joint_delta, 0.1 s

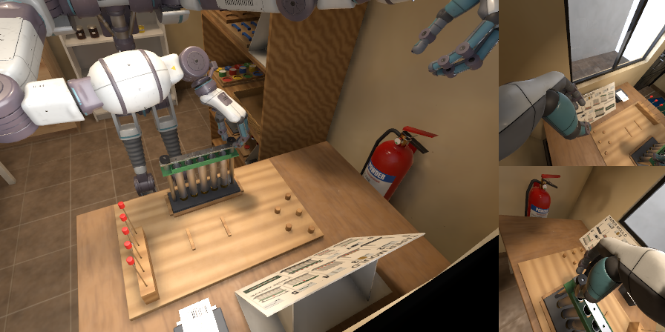R joints 85 14 -90 115 42 -78 68, 509 230 250, 1 -1 -100, 82 58 1, 26, tips 21 34 153, 34 80 154, 9 82 154. L joints 101 37 -19 27 59 -106 -12, 808 543 596, -26 -47 -85, -96 20 18, 42, tips 22 -27 153, 30 -89 155, 6 -89 154. Torso joints 561. Base. Camera 1145 -17 807, -63 32 -71, 41 91 4

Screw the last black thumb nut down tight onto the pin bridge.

R520535492475617664253505t500498500i500502500m500503500 L503499499493499502496501t500500500i500501500m500499501 B500500500
